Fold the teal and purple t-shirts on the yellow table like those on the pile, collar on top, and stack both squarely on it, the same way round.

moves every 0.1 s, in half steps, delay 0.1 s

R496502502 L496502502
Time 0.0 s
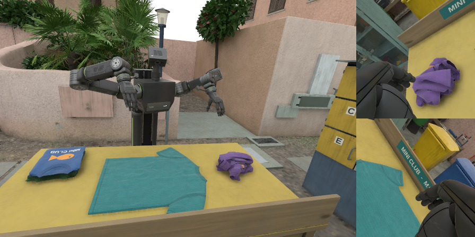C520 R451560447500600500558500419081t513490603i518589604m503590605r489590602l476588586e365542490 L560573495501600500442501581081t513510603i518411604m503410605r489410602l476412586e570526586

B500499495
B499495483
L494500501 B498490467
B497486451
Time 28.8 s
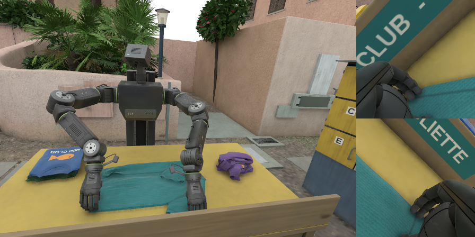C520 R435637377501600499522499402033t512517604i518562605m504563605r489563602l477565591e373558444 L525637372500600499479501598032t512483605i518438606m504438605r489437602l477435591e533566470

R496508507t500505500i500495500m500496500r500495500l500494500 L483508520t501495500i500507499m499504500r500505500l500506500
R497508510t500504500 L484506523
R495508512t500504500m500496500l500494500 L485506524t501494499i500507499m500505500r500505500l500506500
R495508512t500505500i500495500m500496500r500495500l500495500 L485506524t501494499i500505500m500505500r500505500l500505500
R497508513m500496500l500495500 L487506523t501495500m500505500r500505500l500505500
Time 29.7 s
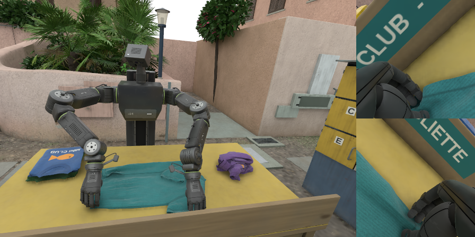C520 R435637379501600498522498402015t513525604i518551605m504553605r489551602l477551592e371558444 L524637374500600498479502598012t512474604i518450605m503449605r489449602l476449592e535565471

R497508513t500504500i500495500m500496500r500495500l500495500 L491506524t501495500i500505500m500505500r500505500l501505500
R497510513t500504500i500494500m500496500r500495500l500495500 L491506524t500495500i500505500m500505500r500506500l501505500
R497510513t500504500i500494500m500496500r500495500l500495500 L491506524501500498500t500495500i500505500m500505500r500506500l500505500
R497508513t500504500i500494499m500495500r500495500l500495500 Lt500495500i500506499m500505500r500506500l500505500
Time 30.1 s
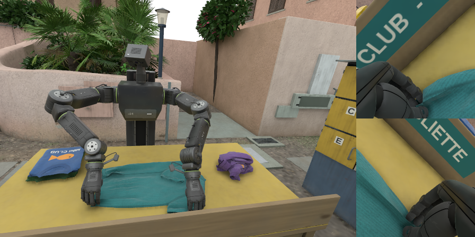C520 R435637380501600498522498402007t512529604i518547606m504549605r489546602l477546592e371558444 L524637375500600498480502598003t513470605i518455606m503454605r489455603l477454592e536564472

R495510512t500505500i500493498m500495500r500495500l500495500 Lt500494500i500506499m500505500r500506500l500505500
Rt500505500i500493498m500495500r500495500 Lt500494500m500506500l500504500
Rt500506500i500497500m500494500r500496500 Li499503499m500502499
R498510509t500501499m500494499 Lt502478491i498512495m501507496
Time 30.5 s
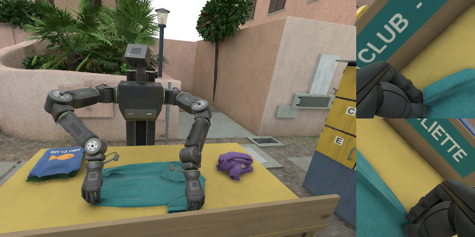C520 R435637381501600498522498402002t512530605i518545606m503546606r489540602l476541592e370558445 L524637376501600498479502598000t512468606i519457606m503458607r489461603l476459592e537564472

Rt500505499i499495499m500497499 Lt505463478i497521489m501512493
Rt502523491i498486494m500493496l500499500 Lt508454467i496528484m502516491
Rt505539479i497478489m501489493
Rt508547468i497472484m501486492
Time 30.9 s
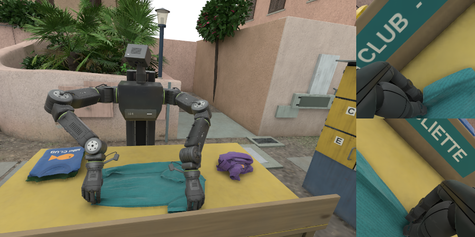C520 R435637381501600498522498402001t512531605i517545606m503544606r489539602l476540592e370558445 L524637376501600498479502598000t512466605i518456606m504458606r489462603l476460592e537564472

hold
Rm502486492
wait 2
L496506515
hold
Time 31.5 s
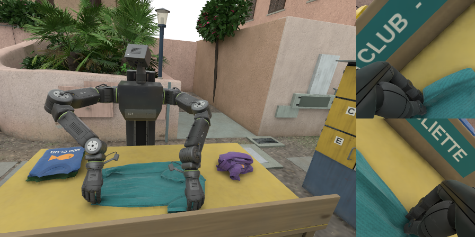C520 R435637381501600498522498402000t513533605i518545606m503544606r489539602l476540592e370558445 L524637376500600498479502598000t512466605i518456606m503459606r489462603l476460592e537564472

hold
R498504506 L497494516
R496500507 L499480520
R496494507502502501500 L499464523503500500500
R495486509 L500450528
R494482511502502501500 L495442535500500500500
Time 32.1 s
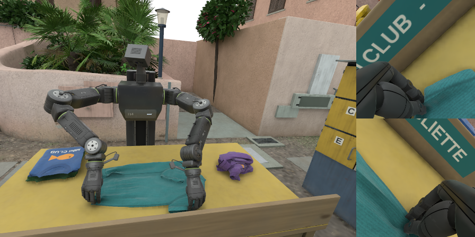C520 R435636381500600499521499402000t513533605i518545606m503544606r489539602l476540592e369557445 L525633377500600499479501598000t512465605i518456606m503459606r489462603l476460592e539561474

R494478513 L493442543
R494478516497500500500 L488442549496500499500e506476505
R495478519496500499500 L485442555494500498500
R493480521493500499500 L483446564491500498500
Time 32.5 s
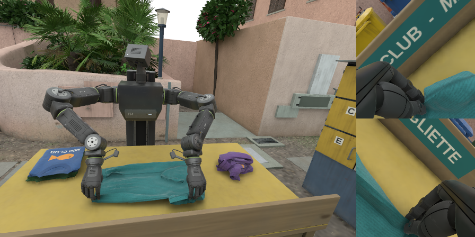C520 R434632382501600498521497402000t513533605i518545606m503544606r489539602l476540592e367555446 L524623383501600497479503598000t512465605i518456606m503459606r489462603l476460592e545553479

R495482525491500498500 L485448568490500497500
R494484526490500500500 L487458572490500497500
R494488526490498500500 L486464574488500498500
R494490526491496498500 L486472574487500497500e517494520
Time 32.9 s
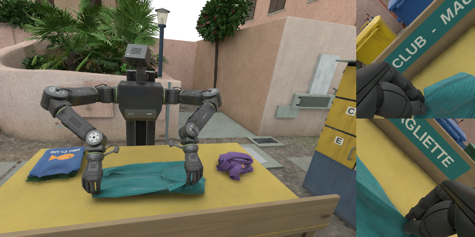C520 R434629385501600493521493402000t513533605i518545606m503544606r489539602l476540592e365554447 L522616391502600491479509597000t512465605i518456606m503459606r489462603l476460592e551549485

R492492525491496498500 L484476573487500497500
R494494526491496498500 L484482570488500498500
R494496526491498498500 L486486567490500497500
R495498525493498499500 L487490562491500498500
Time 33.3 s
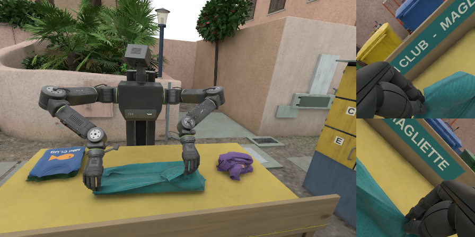C520 R433627388503599487523487404000t513533605i518545606m503544606r489539602l476540592e361555449 L519612402504598483479518596000t512465605i518456606m503459606r489462603l476460592e558547494

R495498522496498499500 L489496554491500498500
R494500516497498500500 L492498538
hold
L495502512
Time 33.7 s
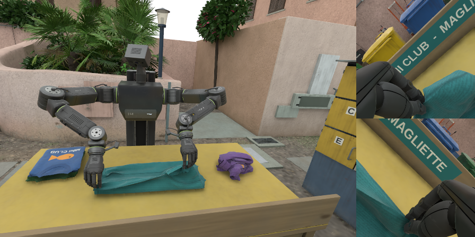C520 R432627390504599485524484404000t513533605i518545606m503544606r489539602l476540592e359555450 L518611408504598479479522595000t512465605i518456606m503459606r489462603l476460592e561548497

hold
R499502504500500500500
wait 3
R498504506 L502502504
L502504504
hold
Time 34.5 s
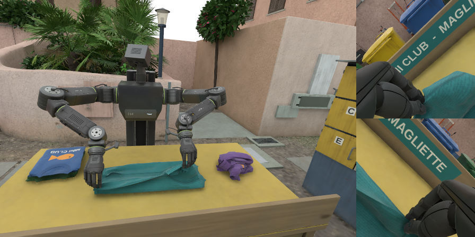C520 R432627390504599485524484404000t513533605i518545606m503544606r489539602l476540592e359555450 L518611409504598479479522595000t512465605i518456606m503459606r489462603l476460592e561548498

hold
hold
R498504509 L496504517
R497504513498498499500 L493506531498500499500e491504485
R494506516 L490510546496500499500e496508492
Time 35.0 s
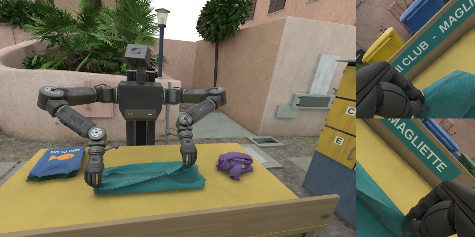C520 R432627390504599485524484404000t513533605i518545606m503544606r489539602l476540592e359555450 L518611409504598479479522595000t512465605i518456606m503459606r489462603l476460592e561548498

R495506519497496500500 L488514555494500498500
R495508519497496500500 L486520561494500498500
R495510519497496500500 L486526564493500496500
R495512519496496499500 L485530565491500498500
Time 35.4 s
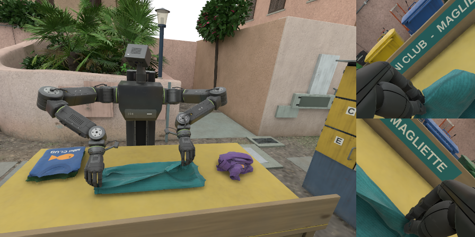C520 R432628392505598483525483405000t513533605i518545606m503544606r489539602l476540592e357556450 L517613416505597476479525595000t512465605i518456606m503459606r489462603l476460592e563549501

R495514519496496499500 L485534565491500498500
R495516519496494499500 L485538563491500498500
R495518519 L486544561491500498500e498534490
R495518519497494500500e515514491 L486548558491502498500e497530487
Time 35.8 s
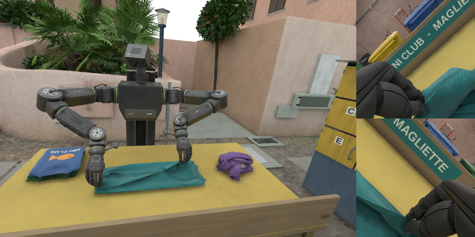C520 R431629395506598481528480406000t513533605i518545606m503544606r489539602l476540592e355558452 L514618427507595471479530593000t512465605i518456606m503459606r489462603l476460592e566555505

R496520517498494499500e516512490 L488550555491502498500
R496518515498494499500 L490552549
R497520513497496500500e517510488 L490552544494500498500e495546488
R495518512497496500500e517518488 L491548536494500498500e496550489
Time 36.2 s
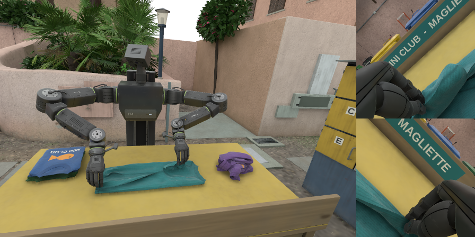C520 R431632397507598480531479407000t513533605i518545606m503544606r489539602l476540592e354560452 L513625434507594466480534592000t512465605i518456606m503459606r489462603l476460592e567561505

R497516510 L493544531e495548491
L495530522e495532491
Le495514488
hold
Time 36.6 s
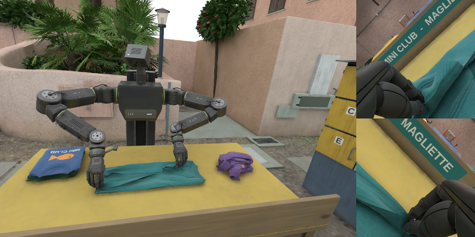C520 R431634398507597479532478408000t513533605i518545606m503544606r489539602l476540592e353561452 L512631438508593464480537591000t512465605i518456606m503459606r489462603l476460592e567567506

R499504504
hold
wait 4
R498502506t507543470l500501500 L499502504502500501500t508457469
R498502506502500501500t504532482i498481491m501493495r500506501l499505501 L499502507504500501500t506469481i498518491m501506495r499494501l498495501
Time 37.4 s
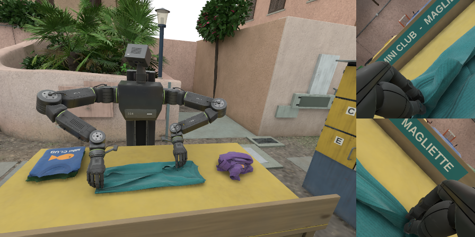C520 R431634398507597479532478408000t513533605i518545606m503544606r489539602l476540592e353561452 L511632439508593464480537591000t512465605i518456606m503459606r489462603l476460592e567567506

R496500507506500502500t501505496i499502499m500508499r498516501l498514502 L499502507509500502500t502496496i499498499m501491499r499486501l498487501
R498500509507500504500t500485500i500515499m500514499r499520501l500522500 L498502509512500502500t501516499i500484499m500483500r499476501l500478500
R498500509510500503500t500481500i500515499m500514499r500519500l501519500 L498502509516500503500t501521500i500482499m500480500r500484499
R498500509510502503500t500479500i500516498m500513499r501510499l502511499 L498502509516500503500t501523501i500482499m501484500r501492499l502490499
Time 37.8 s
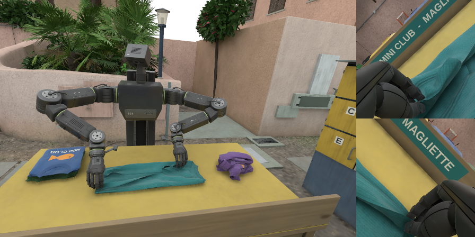C520 R430634398506598481532480407012t513529604i518553606m503554605r488555603l475556593e354560452 L511632439507595468480532592009t512470603i518448605m503448605r488445604l475444593e567566506

R498500509510502503500t500491500i500507499m500507500r501505499l501505499 L498502512517500504500t500510501i500492500m501493500r501495499l502494499
R497500510510502503500t500498500i500502500m500503500r501502499 L498502512517500504500i500499500l501497500
R498500512510500503500 L500502510516500503500t500499500m500501500
R498500512507500504500 L498502509516500503500
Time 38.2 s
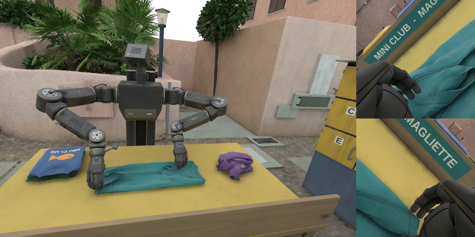C520 R430634399505599487531486406035t513515604i518563605m503563605r489563602l477564592e354558452 L511632441505597477479523595036t513485605i518437605m503437605r489438603l477436592e567564507

R498500509507500504500 L498502509513500503500t500499500
R498502509 L498502509512500502500
R498502506506502502500
hold
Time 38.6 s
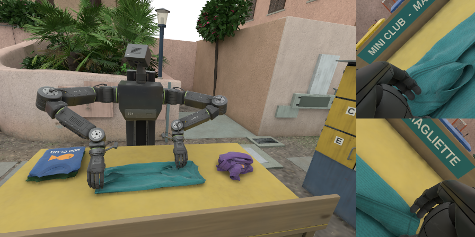C520 R430633400503599490532490406035t513516605i518563605m503563605r489563602l476564592e355557452 L511632441503599484479517596034t513484604i518438605m503438605r489437603l477435592e567563507

hold
R498502506500500500500
hold
hold
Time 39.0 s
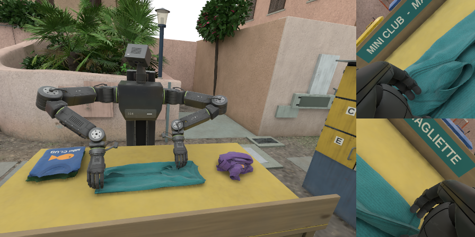C520 R430633400503600492531491405034t513516605i518563605m503563605r489563602l476564592e355556451 L511632442503599485479515597034t513484604i518438605m503438605r489437603l477435592e567563507

hold
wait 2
R499502504502500501500 L500502503504500501500
R499502504503500503500 L499504502507500501500
R499502504506502502500e528500485 L497502503512500502500e488486474
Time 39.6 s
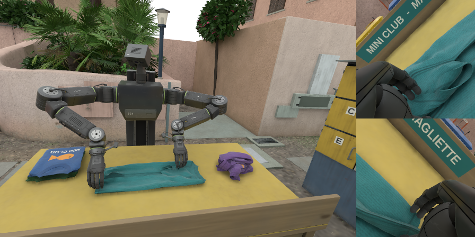C520 R430633400503600492531491405034t513516605i518563605m503563605r489563602l476564592e355556451 L511632442503599486479514597034t513484604i518438605m503438605r489437603l477435592e567562507

R499502504507502504500e532496483 L499502504512502502500
R499502507510502503500 L498502506513502503500
R498502509510502503500 L499502507513500503500
R498502512510502503500 L498504509516500503500
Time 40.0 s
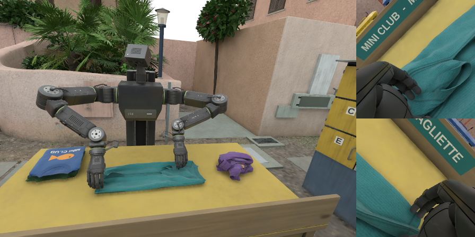C520 R430633401502600496530496405034t513516605i518563605m503563605r489563602l476564592e357555451 L511632442501600493479507598034t513484604i518438605m503438605r489437603l477435592e567560506

R495502512512502505500 L497504510517500501500
R496502515512502505500 L497504513519500502500
R496502517512504505500 L496502515519500502500
R494502523510504503500 L494502523516500503500
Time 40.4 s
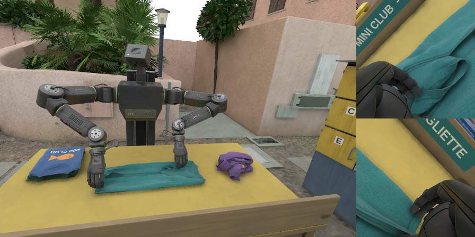C520 R430633402500600502529502404034t513516605i518563605m503563605r489563602l476564592e357553451 L510632443500600502479498598034t513484604i518438605m503438605r489437603l477435592e566559505

R493502531509504505500 L493502533513500503500
R490502541507504504500 L489502548
R489502551506506502500 L488502558507500501500e500496497
R489502551506506502500 L488502555
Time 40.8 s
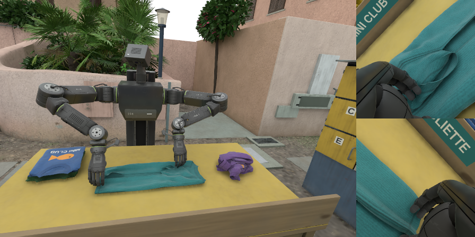C520 R429633406498600506527507404034t513516605i518563605m503563605r489563602l476564592e357552451 L509632448498600508479492597034t513484604i518438605m503438605r489437603l477435592e567558506

R491500542 L490500546504500501500
R493494531503504503500 L493494533
R493484521502504501500 L497486523
R496472515 L497474516
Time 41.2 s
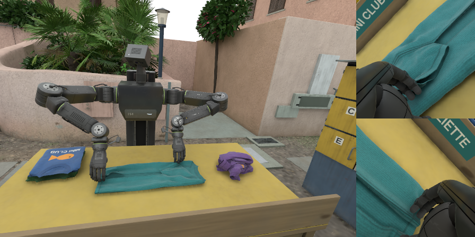C520 R428633412498600508524508403034t513516605i518563605m503563605r489563602l476564592e355552452 L508631455497599510479490597034t513484604i518438605m503438605r489437603l477435592e568558508

R498462512500504500500 L497466513
R498456509 L497462510
R498454509 L498460509
R498454506502502501500e517474496 L498460506501502498500
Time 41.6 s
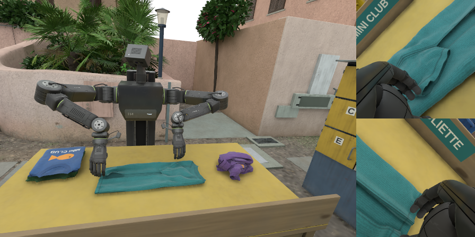C520 R427627413498600508523508403034t513516605i518563605m503563605r489563602l476564592e354550453 L508626456497599510479490597034t513484604i518438605m503438605r489437603l477435592e569556510

R498460506502502501500 L498464506
R498472506 L499474504
hold
R499496504
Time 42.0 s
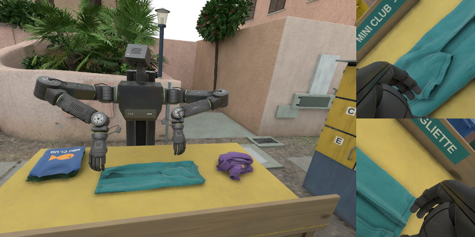C520 R427620414498600509522509403034t513516605i518563605m503563605r489563602l476564592e353545455 L508620457498599510480489597034t513484604i518438605m503438605r489437603l477435592e569553512

hold
hold
hold
R498496506 L499498492499508502500
R495490506498500499500 L501492477497518500500
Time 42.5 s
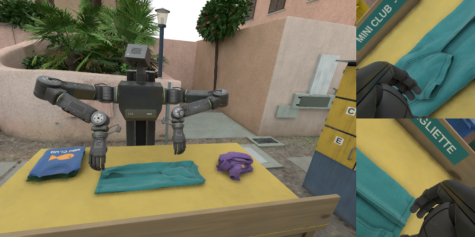C520 R427620413498600509522509403034t513516605i518563605m503563605r489563602l476564592e353545455 L508620456498599511480489597034t513484604i518438605m503438605r489437603l477435592e569553512

R495484506496502499500 L502486463494530501500
R495480506 L504482454494538501500e493486486
R494478508493500499500 L505478447492544501500
R494474508 L504476441492548501500
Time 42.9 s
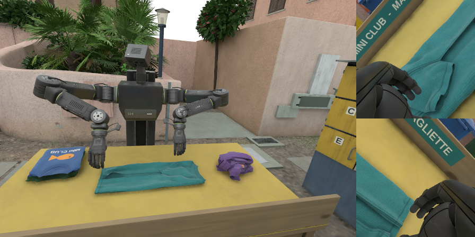C520 R427617414498600507521507402034t513516605i518563605m503563605r489563602l476564592e352544456 L508618450499600509495491600034t513484604i518438605m503438605r489437603l477435592e569552514

R494474508493500499500 L504476439492550501500
R494472508494500498500 L505476437492550501500
R494474508494500498500 L506476440490550502500
R494476508494500498500 L505478444492546504500
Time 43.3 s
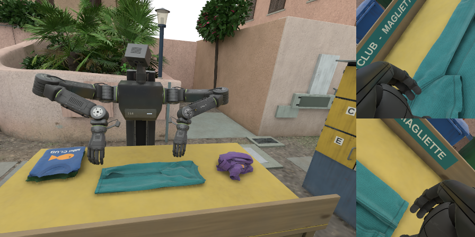C520 R426613414499600503521503402034t513516605i518563605m503563605r489563602l476564592e350543458 L509614440500600505522495597034t513484604i518438605m503438605r489437603l477435592e569550514

R495478506 L504478451493542502500
R495482506496502499500 L503482459493534502500
R496488505 L502488473494524501500
hold
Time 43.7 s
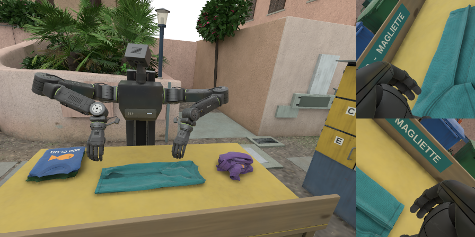C520 R425609414500600500521500402034t513516605i518563605m503563605r489563602l476564592e348542459 L510610432500600501543499590034t513484604i518438605m503438605r489437603l477435592e568549512

hold
hold
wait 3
R501504508504500498500
R504508517509502495500
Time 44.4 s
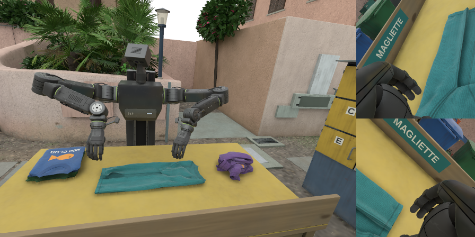C520 R425609415501600500520500402034t513516605i518563605m503563605r489563602l476564592e348542460 L510610430500600500547500589034t513484604i518438605m503438605r489437603l477435592e568549511

R511514527519504490500
R518518538528508482500e521508484
R525520549539510475500e518506484 Le485494472
R533520561547516469500e517506486
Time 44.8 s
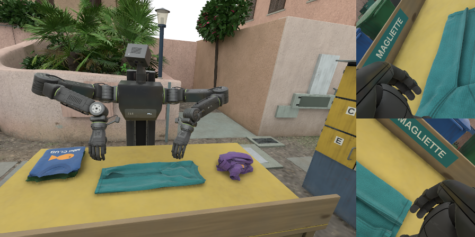C520 R427611418507599510518509402034t513516605i518563605m503563605r489563602l476564592e348542460 L510610430500600500547500589034t513484604i518438605m503438605r489437603l477435592e568549511

R541514570555520462500e518508484
R550508578563526456500e517512483
R559496580570532449500e517514483
R566482578577538444500e513514485
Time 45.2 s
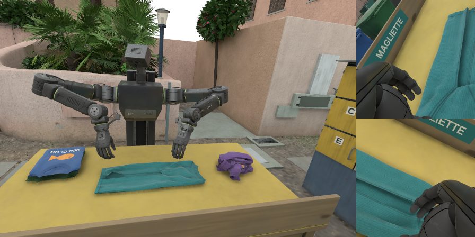C520 R435612430529589536512534407034t513516605i518563605m503563605r489563602l476564592e347542460 L510610430500600500547500588034t513484604i518438605m503438605r489437603l477435592e568548511

R574466571582546441500e514516483
R577448558588556438500e514520483
R577432538593564434500e514520483
R574418511597574432500e513520485
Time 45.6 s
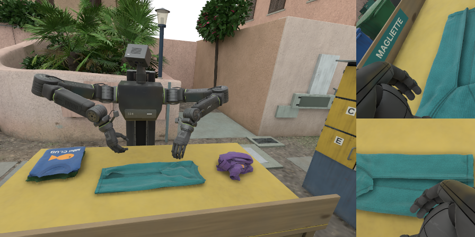C520 R447606441564552556508569428034t513516605i518563605m503563605r489563602l476564592e347543460 L510610430500600500547500589034t513484604i518438605m503438605r489437603l477435592e568548511

R565412481600584435500e510524485
R554412451603592438500e507528485
R535422423608598441500e508534484
R514440398610604445500e508536484
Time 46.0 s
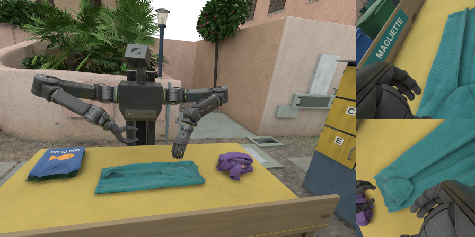C520 R460588435596491527516596475034t513516605i518563605m503563605r489563602l476564592e346544460 L510610430500600500547500589034t513484604i518438605m503438605r489437603l477435592e568548511

R490464380613610451500e508536484
R467494374617612459500
R446526377619612466500
R427556390621612476500e510526485
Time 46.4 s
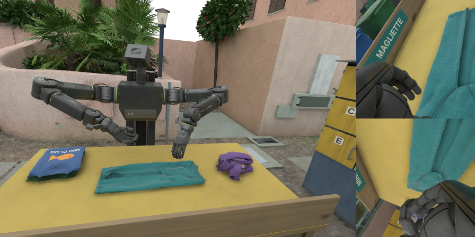C520 R458584416590472466535593515034t513516605i518563605m503563605r489563602l476564592e345547460 L510610430500600500547500589034t513484604i518438605m503438605r489437603l477435592e568548511

R416580413622608481500
R409594438624604485500e517516483
R409596466622600487500e520506483
R415590492621594488500e520500483
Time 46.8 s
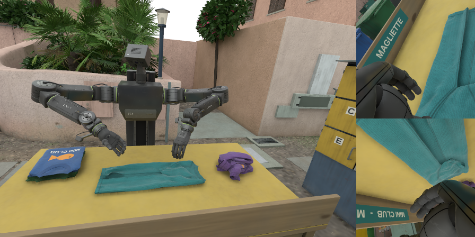C520 R444596400551506414561567541034t513516605i518563605m503563605r489563602l476564592e343551461 L510610430500600500547500589034t513484604i518438605m503438605r489437603l477435592e568548511

R426580517618588489500e520496483
R437568539614578488500
R451554556608570488500
R464540569604560490500
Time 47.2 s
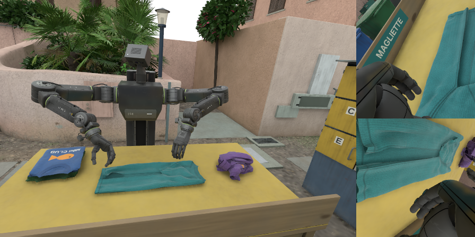C520 R431610401512559420585535539034t513516605i518563605m503563605r489563602l476564592e342552462 L510610430500600500547500589034t513484604i518438605m503438605r489437603l477435592e568548511

R476526576597552492500
R486514579589544493500
R494504576580536491500e523506478
R498496571572530492500e523504478
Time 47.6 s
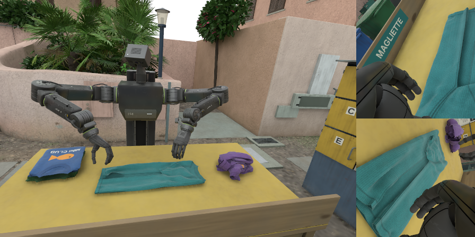C520 R426615414498593464596511524034t513516605i518563605m503563605r489563602l477564592e341551463 L510610430500600500547500589034t513484604i518438605m503438605r489437603l477435592e568548511

R502490561560524493500e523504478
R502486551549518494500e523506478
R502488541538512495500e525508476
R501490530527508496500
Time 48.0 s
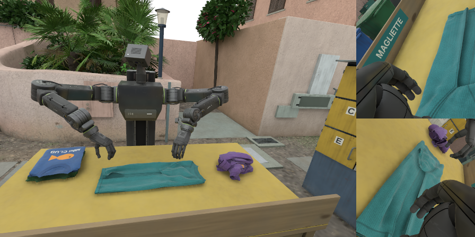C520 R426614423499600491599503515034t513516605i518563605m503563605r489563602l477564592e341551463 L510610430500600500547500589034t513484604i518438605m503438605r489437603l477435592e568548511

R500494518
R500498513508502499500
R499500507
hold
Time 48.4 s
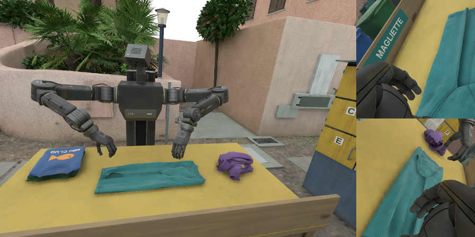C520 R427612426500600500599500513034t513516605i518563605m503563605r489563602l476564592e341551463 L510610430500600500547500589034t513484604i518438605m503438605r489437603l477435592e568548511

hold
L478502495500506500500
L456502481500514500500
R498502506 L433504468500524500500
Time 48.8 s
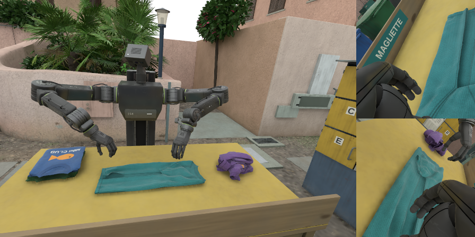C520 R427612426500600500599500513034t513516605i518563605m503563605r489563602l476564592e341551463 L508610429500600500549500587034t513484604i518438605m503438605r489437603l477435592e567547509

R496504505 L417504460500530500500
R496506505 L405504455500534500500
R498508506 L396504453500536500500
R498508506499500502500 L390506451498540499500e415518386
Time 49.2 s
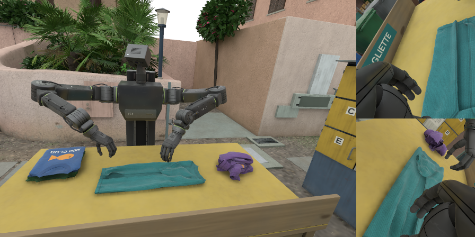C520 R427613426500600500599500513034t513516605i518563605m503563605r489563602l476564592e341551463 L496610422500600501561499579034t513484604i518438605m503438605r489437603l477435592e562546500

R498510506 L383508450498542499500e405530385
R499514504 L379510449497544500500e399540390
R499516504 L376512452499546502500
R499518504 L376512452499546502500
